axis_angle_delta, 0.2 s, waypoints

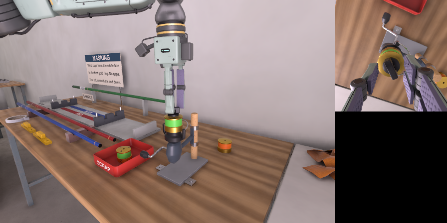R 713 -147 203, 0 0 -100, 97 26 0, 38. Camera 345 -373 309, 80 53 -28, 54 -84 -3

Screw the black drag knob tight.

position: 0.0 0.0 0.0; rotation: 0.59 -0.81 -0.03 0.1
